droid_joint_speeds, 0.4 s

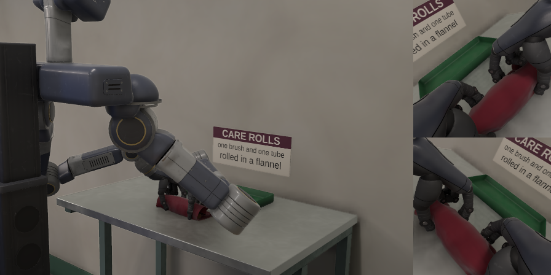R joints 50 51 -94 105 33 -57 45, 482 -59 18, 1 21 -98, 95 31 7, 54, tips 16 10 125, 24 82 126, 7 75 126, -10 40 66, -22 39 59. L joints 43 36 -79 102 29 -65 28, 484 36 17, -1 -21 -98, -93 36 -7, 39, tips 15 -18 125, 24 -74 126, 6 -71 125, -10 -40 66, -21 -39 59. Torso joints 533. Base. Camera -656 -1017 521, 77 62 -17, 63 -78 2

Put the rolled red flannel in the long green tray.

[-0.01, 0.00, 0.01, -0.01, 0.01, -0.01, 0.00, 0.59, 0.001, -0.005, -0.002, -0.002, 0.012, -0.002, 0.000, 0.002, -0.003, 0.000, 0.000, -0.008, 0.002, 0.003, -0.005, 0.00, 0.00, 0.00, 0.00, 0.00, 0.00, 0.00, 0.77, 0.001, -0.004, -0.003, -0.001, 0.010, -0.004, 0.000, 0.014, -0.002, 0.000, 0.000, -0.006, -0.001, 0.000, -0.008, 0.000, 0.000, 0.000, 0.000]
